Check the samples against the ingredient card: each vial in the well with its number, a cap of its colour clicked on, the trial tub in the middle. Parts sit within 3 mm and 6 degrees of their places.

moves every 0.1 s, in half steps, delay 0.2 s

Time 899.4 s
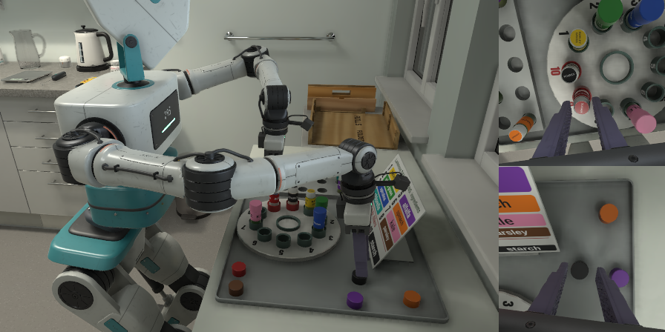C526 R559651425515599496469500405046e481580396 L514640497500600500486500401034e503566571

L521488587
L525504593
L524516597e464516575
L524520595
L523520587
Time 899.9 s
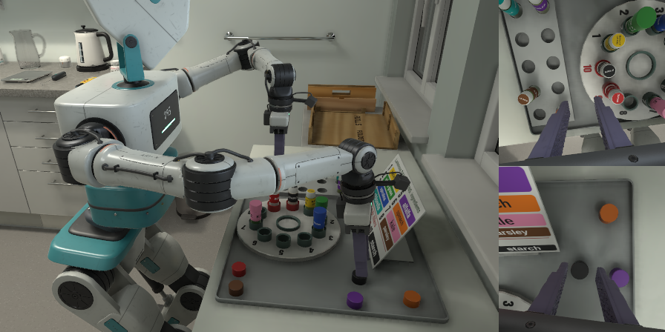C526 R559651425515599496469501405046e481581396 L519632516499600499486499401040e496565588

L520518576
L516512558
L510508539
L506504521
hold
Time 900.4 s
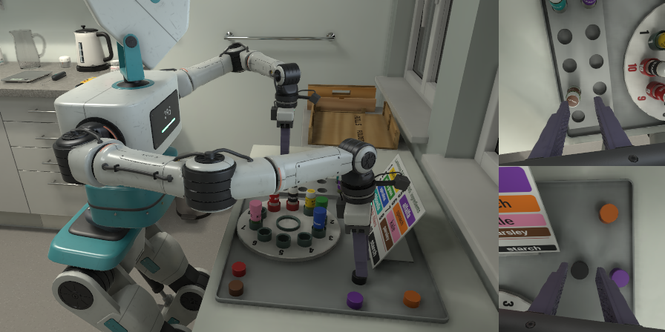C526 R559651425515599496469500405046e481580396 L525637538499600499486499401040e487570603

hold
hold
hold
L500520500
L500538500
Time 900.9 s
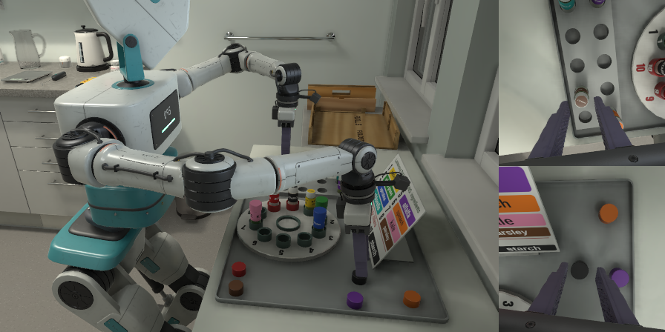C526 R559651425515599496469500405046e481580396 L526638541499600500486499401040e486571604

L500546500
L500544500e502510500
L500532498
L500518498
hold
